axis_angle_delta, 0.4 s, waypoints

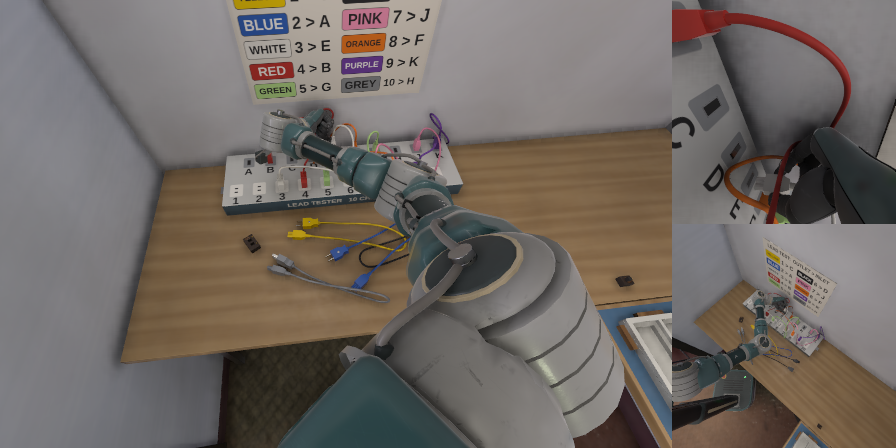R 570 -499 92, -42 -58 -70, 79 -61 3, 8, tips 14 29 125, 19 58 127, 7 45 62, -10 43 56, -22 42 51. Base. Head -45 57. Camera 102 -53 692, 38 -38 -84, -71 -71 0

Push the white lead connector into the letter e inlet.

position: -0.1 -0.3 -0.8; rotation: -0.18 0.77 0.60 4.8; gripper: 0.0; thumb: 0.4 3.6 -1.5; index: 0.4 -3.6 -1.9; middle: 0.0 0.0 0.1; ring: 0.0 0.0 0.0; little: 0.0 0.0 0.0
base: 0.0 0.1 0.0
